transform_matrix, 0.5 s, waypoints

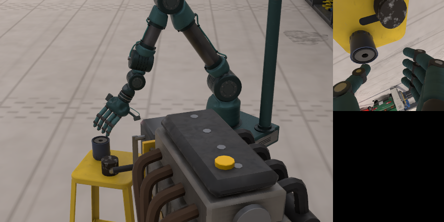R 470 -266 832, 48 -28 -84, 84 44 33, 63, tips 0 -45 145, 35 34 147, 12 35 146, -12 37 147, -35 35 147. Camera 1616 1356 1803, -62 -67 -41, -73 68 0
matrix: -0.273 0.836 0.475 0.470 0.856 0.436 -0.277 -0.266 -0.439 0.331 -0.835 0.832; gripper: 0.063; thumb: 0.000 -0.045 0.145; index: 0.035 0.034 0.147; middle: 0.012 0.035 0.146; ring: -0.012 0.037 0.147; little: -0.035 0.035 0.147

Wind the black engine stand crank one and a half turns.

matrix: 0.285 0.897 0.338 0.515 0.958 -0.266 -0.103 -0.192 -0.003 0.353 -0.936 0.873; gripper: 0.041; thumb: 0.000 -0.032 0.144; index: 0.035 0.027 0.147; middle: 0.012 0.026 0.147; ring: -0.012 0.025 0.146; little: -0.035 0.025 0.147
